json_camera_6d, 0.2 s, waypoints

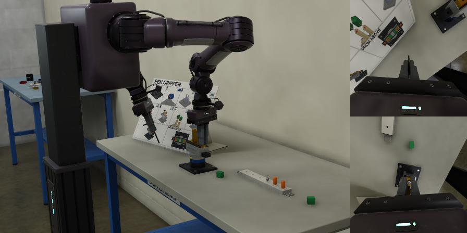R 102 89 1889, 5 97 22, -70 19 -68, 9. L -91 50 2124, 38 92 12, -22 22 -95, 5. Base. Camera 621, -5 -97 -22
{"right": {"position": [0.102, 0.089, 1.889], "rotation": [0.708, 0.122, -0.696, -0.705, 0.192, -0.683], "gripper": 0.009}, "left": {"position": [-0.091, 0.050, 2.124], "rotation": [0.900, -0.333, -0.282, -0.219, 0.215, -0.952], "gripper": 0.005}, "base": [0.000, 0.000, 0.000]}

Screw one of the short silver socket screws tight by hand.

{"right": {"position": [0.099, 0.091, 1.887], "rotation": [0.407, 0.182, -0.895, -0.912, 0.135, -0.388], "gripper": 0.000}, "left": {"position": [-0.091, 0.050, 2.124], "rotation": [0.900, -0.333, -0.283, -0.219, 0.217, -0.951], "gripper": 0.000}, "base": [0.000, 0.000, 0.000]}
